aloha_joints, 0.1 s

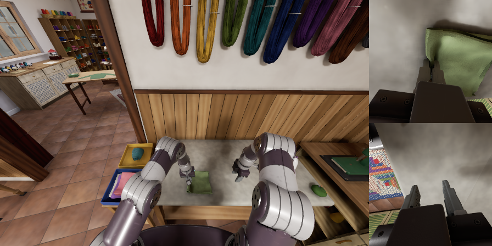R joints 22 28 41 82 7 30 -118, 434 -319 969, -1 6 -100, 100 0 -1, 46. L joints -25 65 6 88 31 19 -6, 460 -29 874, -1 -19 -98, -3 -98 19, 7. Torso joints 828. Base. Camera 40 10 1717, 78 0 -63, 0 -100 1
[-0.435, 1.134, 0.105, 1.540, 0.535, 0.334, -0.102, 0.08, 0.388, 0.491, 0.723, 1.430, 0.114, 0.526, -2.063, 0.49, 0.828, 0.000, 0.000, 0.000]

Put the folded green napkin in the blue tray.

[-0.407, 1.099, 0.125, 1.557, 0.612, 0.350, -0.202, 0.05, 0.387, 0.489, 0.724, 1.432, 0.114, 0.525, -2.062, 0.49, 0.828, 0.000, 0.000, 0.000]
